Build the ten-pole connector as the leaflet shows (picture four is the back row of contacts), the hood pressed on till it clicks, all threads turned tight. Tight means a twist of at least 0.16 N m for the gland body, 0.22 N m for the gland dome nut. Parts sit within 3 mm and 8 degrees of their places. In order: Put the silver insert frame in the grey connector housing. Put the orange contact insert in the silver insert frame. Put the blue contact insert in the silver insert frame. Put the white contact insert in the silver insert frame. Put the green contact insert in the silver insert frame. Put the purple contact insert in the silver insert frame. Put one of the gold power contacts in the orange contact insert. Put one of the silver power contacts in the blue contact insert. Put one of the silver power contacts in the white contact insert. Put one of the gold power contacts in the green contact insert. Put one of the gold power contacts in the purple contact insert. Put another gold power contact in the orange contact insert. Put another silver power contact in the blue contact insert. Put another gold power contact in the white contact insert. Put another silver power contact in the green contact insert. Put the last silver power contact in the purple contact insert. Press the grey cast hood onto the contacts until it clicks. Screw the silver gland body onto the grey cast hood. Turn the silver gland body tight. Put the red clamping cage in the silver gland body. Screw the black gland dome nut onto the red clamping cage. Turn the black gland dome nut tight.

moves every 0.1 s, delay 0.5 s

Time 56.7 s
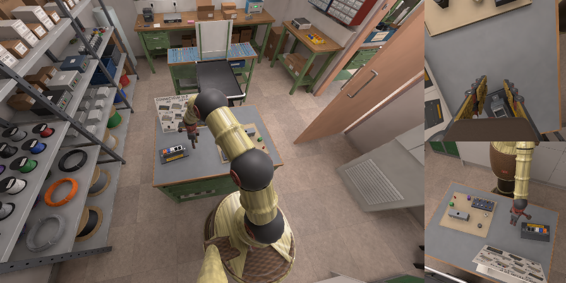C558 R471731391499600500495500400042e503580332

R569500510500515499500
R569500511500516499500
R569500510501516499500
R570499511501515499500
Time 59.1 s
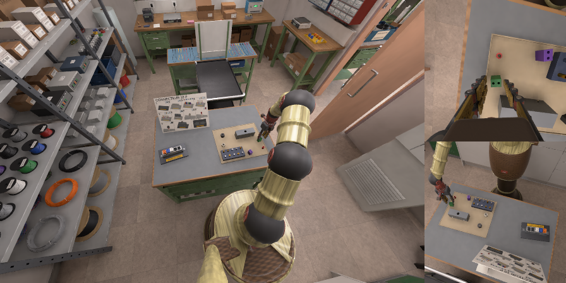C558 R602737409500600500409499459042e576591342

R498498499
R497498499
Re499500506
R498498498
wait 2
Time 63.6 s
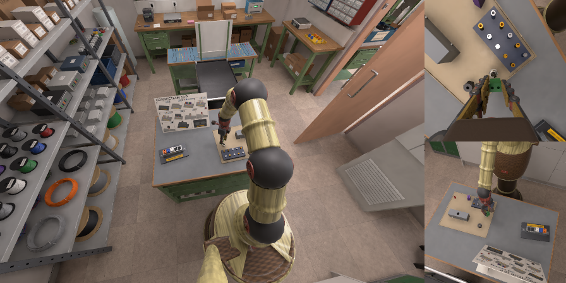C558 R515730398502600500461501408029e526576337

R433494490500484501500
R432493490500483501500
R433494489500484501500
R436494490500484502500
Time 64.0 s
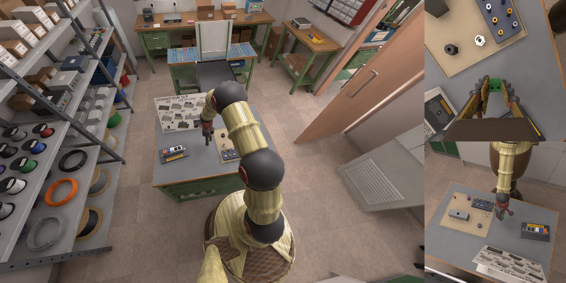C558 R490728394501600500480501402029e515576334

R441494491500484502500
R450496493500485501500
R460499494500487501500
R472504495499490501500
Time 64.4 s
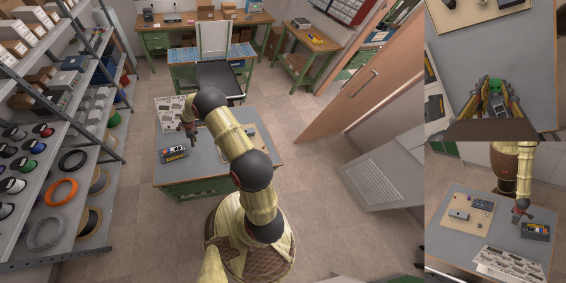C558 R462727390502600500504500400029e500579330

R482506497500493501500
R492505499500496501500
R498503499
hold
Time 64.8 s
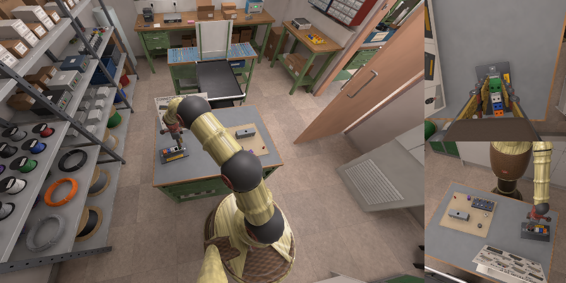C558 R439726388501600500525500403029e488583327

hold
R501498499
hold
hold
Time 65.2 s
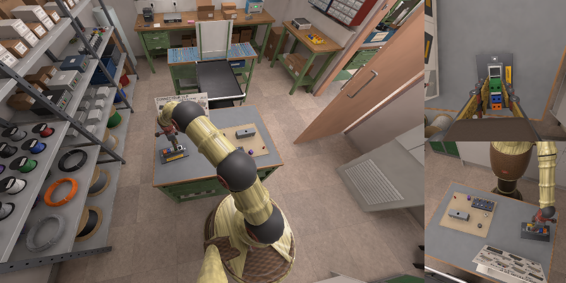C558 R432728387501600500534500406029e483588327

R501498499
hold
R503498499
R504498499
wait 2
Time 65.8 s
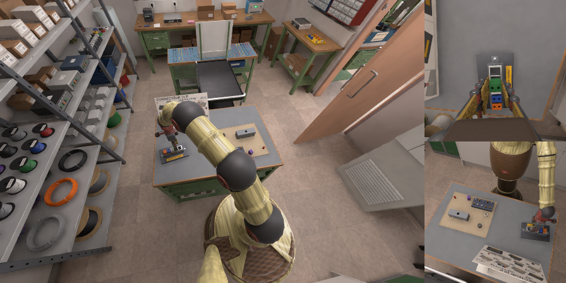C558 R432729387500600500534500406029e483588327

hold
hold
hold
hold
R501500499500501500500
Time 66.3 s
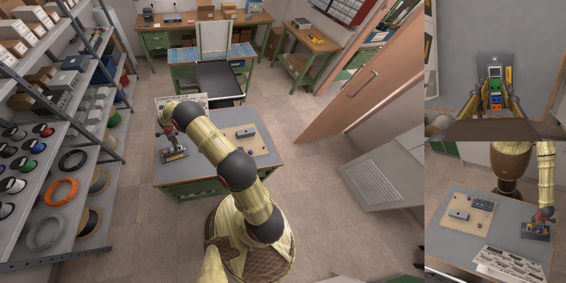C558 R433729387500600500534500406029e483588327

R502502499
R502503498
R501502499
R501502499
R501502499
hold
R502500499
hold
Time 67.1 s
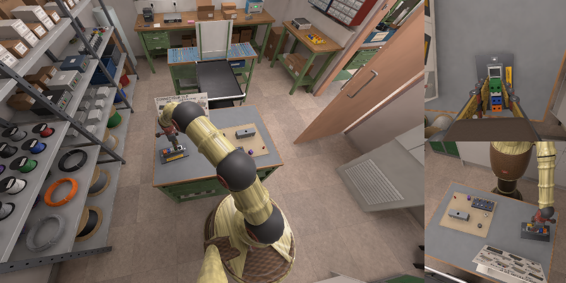C558 R433730387500600500533500406029e483589327

hold
R501504499
R501510499
R501512499
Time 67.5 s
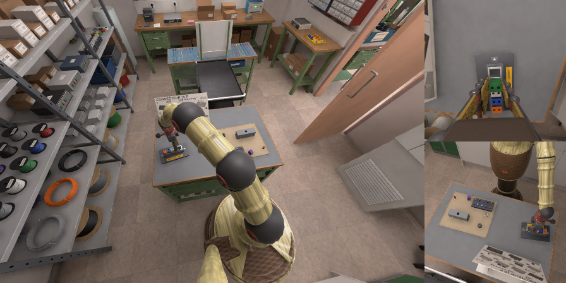C558 R432731387500600500533500406029e482590328

R501509499501500501510
R501504499501500501509
hold
hold
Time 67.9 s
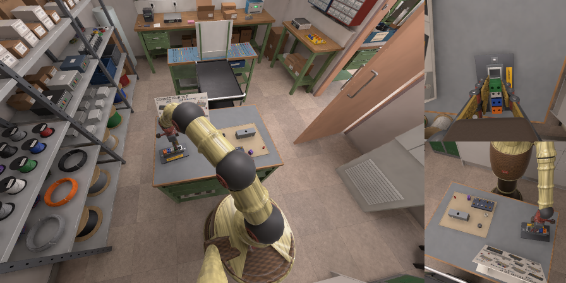C558 R432733387501600500533499406029e482592328

hold
hold
hold
hold
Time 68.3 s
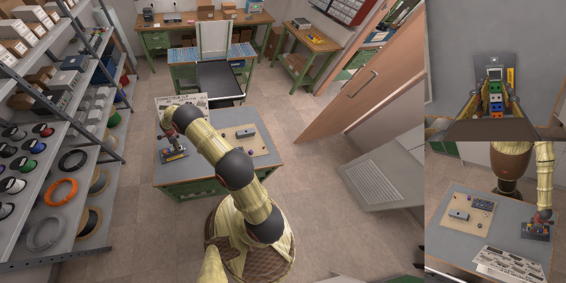C558 R433737387500600500533500406030e482593329

R502492499
R503486499
R507481499500500500500
R515482499500500500504
R531488499500499500500
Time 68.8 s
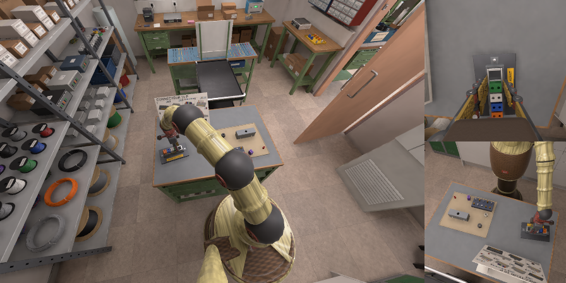C558 R433737387500600500533500406038e482594329

R547495499500498500500
R561500498499497500500
R568499498
R572500497500498499500
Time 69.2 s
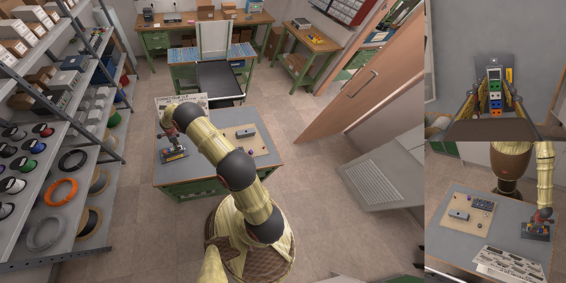C558 R434732386500600500533500406038e483590328

R572499498500497499500
R571500497500497499500
R571500498500498499500
R571500498500498499500
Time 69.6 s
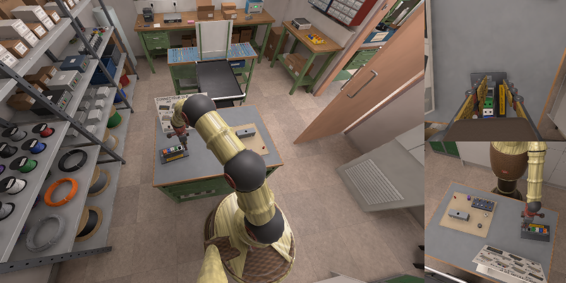C558 R454731386499600500536500407042e492583328

R572500498500497499500
R572500498500497499500
R572500498500497499500
R571500499
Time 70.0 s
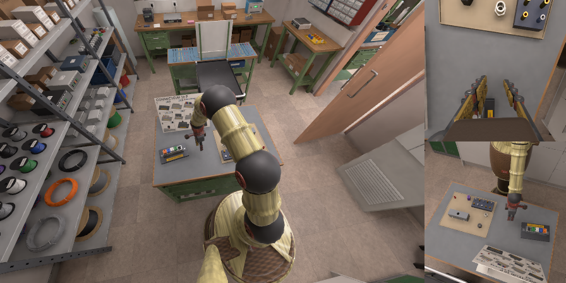C558 R482731385499600500539501408042e506576330

R571500499500498499500
R571500498500497499500
R572500498500497499500
R571500498500497499500
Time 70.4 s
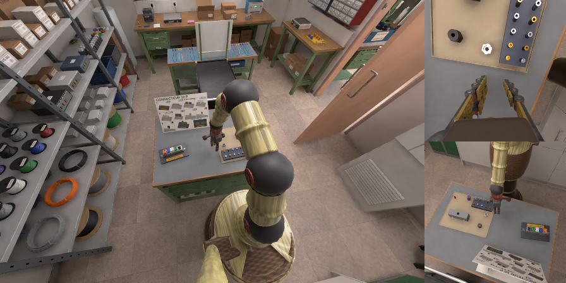C558 R511732384499600500542501409042e522573332

R570500499
R564500499500498499500
R556500500500498499500
R544501499500498499500
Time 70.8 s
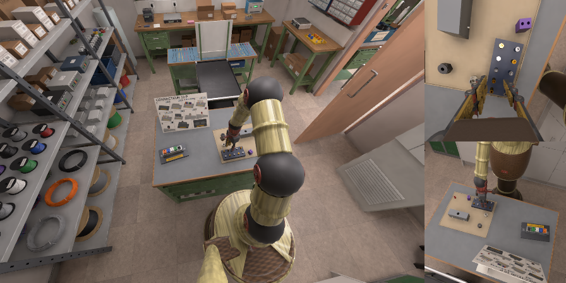C558 R543733383499600500546501411042e543572333

R533503499500498499500
R521506499
R512508500
R504507499
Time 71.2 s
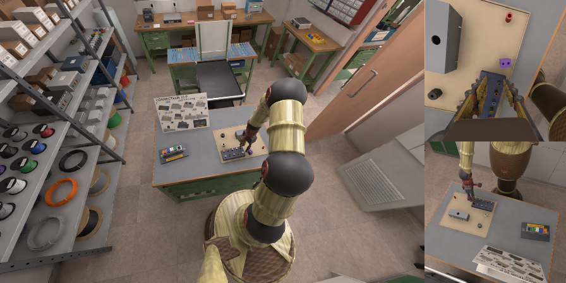C558 R566733383499600500548501412042e555572332

R501503499
R499500499
hold
hold
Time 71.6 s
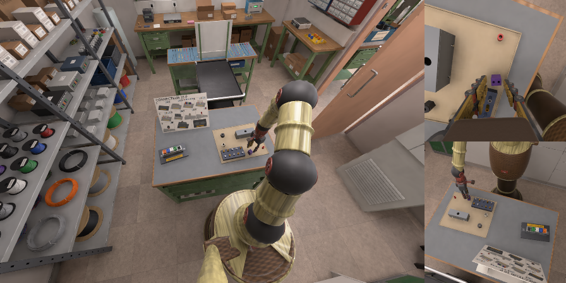C558 R578736383499600500550501413042e564575333

R500498499
hold
hold
R498498499
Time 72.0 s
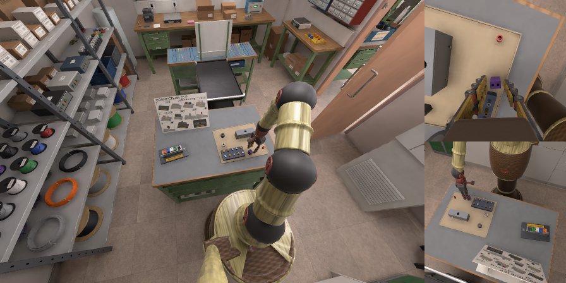C558 R579738382500600500550500413042e565577333

hold
hold
hold
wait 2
Re499501508
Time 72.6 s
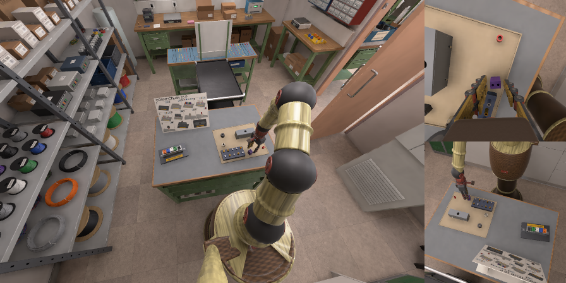C558 R579738383500600500550500413042e565577334

hold
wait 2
R498502498
R498505498500499500500
R498507498
